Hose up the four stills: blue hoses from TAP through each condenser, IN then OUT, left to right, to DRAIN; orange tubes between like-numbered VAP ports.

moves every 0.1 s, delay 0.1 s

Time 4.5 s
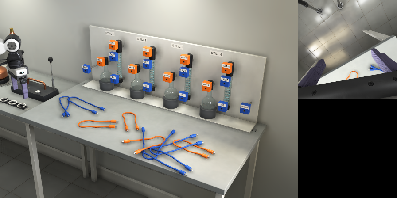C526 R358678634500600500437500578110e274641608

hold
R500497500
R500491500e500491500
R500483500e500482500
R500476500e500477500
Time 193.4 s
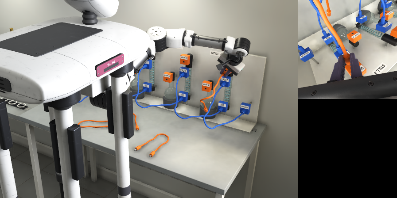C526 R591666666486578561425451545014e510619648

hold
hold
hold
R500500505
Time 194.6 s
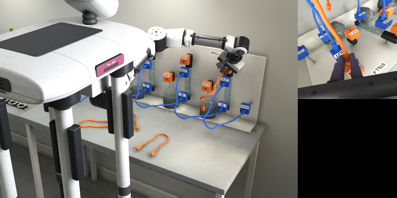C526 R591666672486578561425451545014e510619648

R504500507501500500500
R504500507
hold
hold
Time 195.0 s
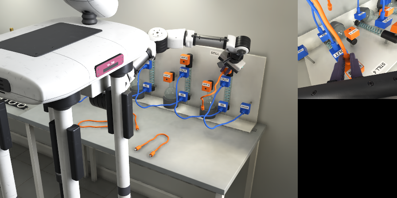C526 R592666673485578560425451545014e512620647

hold
R503500506
R505500508
R507500512503501502500
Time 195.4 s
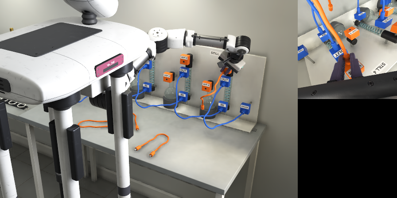C526 R592666673484578560425451545014e512620647

R508500514505501503500
R508501514502501496500
R506501511497502489500
R506500511499502492500
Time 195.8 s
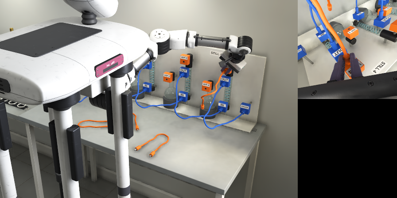C526 R593666674484579559425451545014e514621646

R506500511503501500500
R506500511505501502500
hold
hold
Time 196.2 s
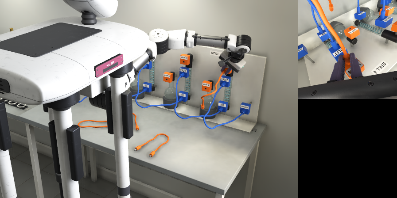C526 R593666674484579559426451545014e513621647

R507500513506502505500e510498491
R508500514509502509500
R508501514505501500500
R508501514498502488500
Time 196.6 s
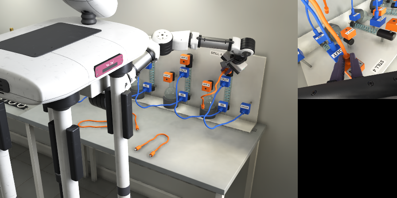C526 R593666674476574563430442542014e517621644

R508501514494502482500
R508501514494502483500
R508501514501502494500
R508500514508502505500
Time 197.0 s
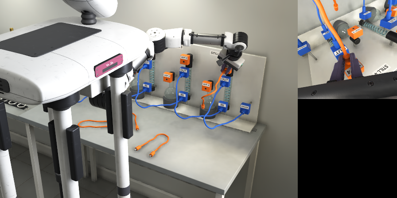C526 R593666674491583555422460548014e510621649

R508500514508502506500e512498490
hold
hold
R503500507
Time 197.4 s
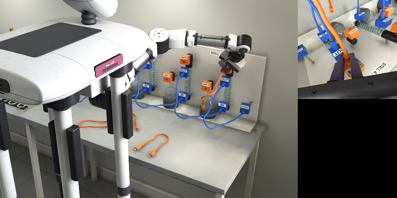C526 R593666674483579558425451545014e514621646

R500500500
R499500499
R499500499
hold
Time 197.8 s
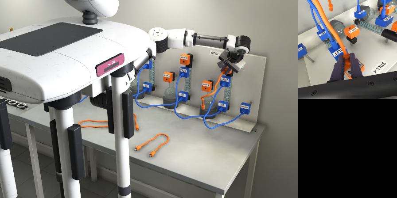C526 R593666674486578561425451545014e512620647

hold
hold
hold
hold
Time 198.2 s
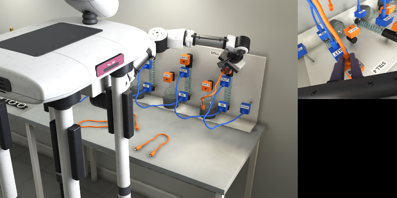C526 R593666674486578561425451545014e511620648

R499500499500500500518
hold
hold
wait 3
R500497497
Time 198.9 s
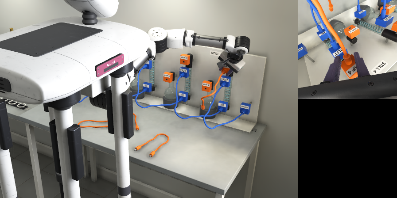C526 R593666674486578561425451545032e511620648

R500490488
R496484478499498500500
R485487467495495499500e493487498
R474495460491493498500e484489505
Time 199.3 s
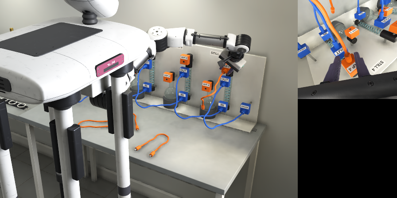C526 R592663669486578560425452545032e511618646

R464505459488491497500e477495513
R459512460486489496500e472501518
R458514461486488495500e469504520
R458515461486488495500e468507520
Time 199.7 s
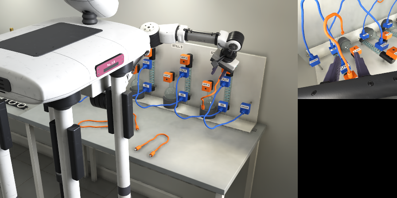C526 R578664651483588545417463542032e502615651

R458515462486488494500e466509520
R460516467486488493500e464511519
R466516478485488493500
R474516491485488492500
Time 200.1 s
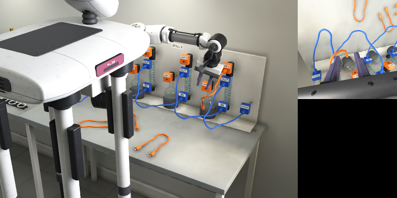C526 R561670635486596525408479533032e487618659

R483517506486488491500
R492517521487488491500
R501516535488488491500
R507516545489489491500e472528509
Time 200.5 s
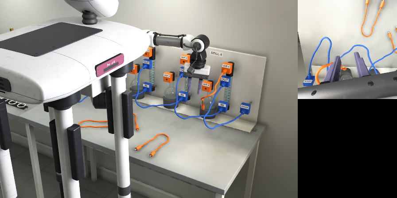C526 R553677637497600503402497518032e471628666

R510516549490489490500e476525506
R511516550491489490500
R512517550492490489500
R514521546492490489500
